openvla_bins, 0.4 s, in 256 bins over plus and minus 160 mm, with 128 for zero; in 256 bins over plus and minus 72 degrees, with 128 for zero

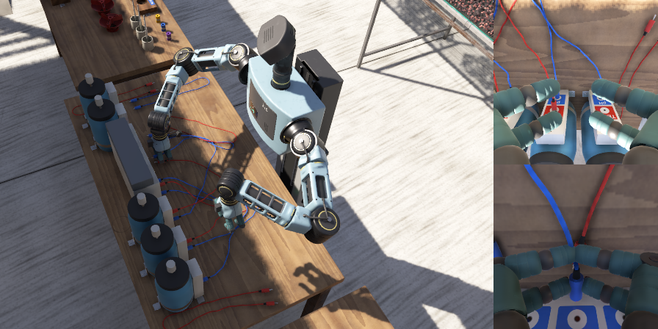R -354 -32 1995, -8 61 79, 44 73 -52, 0, tips 19 -6 106, 19 5 106, -19 12 107, -19 -11 107. L -59 186 1586, -5 60 80, 45 73 -52, 26, tips 19 21 109, 19 -21 109, -19 -21 109, -19 21 109. Base. Camera 1626, 5 -60 -80

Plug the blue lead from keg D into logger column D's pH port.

109 135 120 128 125 126 0 128 128 128 128 128 128 128 128 128 128 128 128 128 128 128 128 128 128 59 128 128 128 128 128 128 128 128 128 128 128 128 128 128 128
